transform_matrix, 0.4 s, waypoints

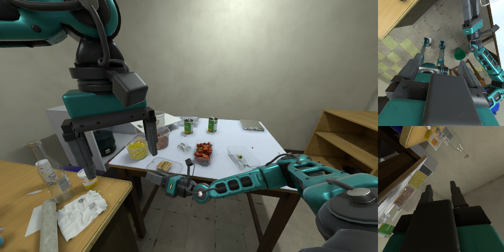R 513 -152 88, 84 53 -2, -41 68 61, 46. L 341 -63 333, 0 0 -100, 0 -100 0, 94. Camera 116 -52 482, 75 -52 -41, -57 -82 0
right matrix: -0.339 -0.414 0.845 0.513 0.506 0.676 0.535 -0.152 -0.793 0.609 -0.020 0.088; gripper: 0.046
left matrix: 1.000 0.000 0.000 0.341 0.000 -1.000 -0.001 -0.063 0.000 0.001 -1.000 0.333; gripper: 0.094

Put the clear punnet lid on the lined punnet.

right matrix: -0.225 -0.089 0.970 0.494 0.913 0.329 0.242 -0.206 -0.341 0.940 0.008 0.065
left matrix: 1.000 0.000 0.000 0.341 0.000 -1.000 -0.001 -0.063 0.000 0.001 -1.000 0.332
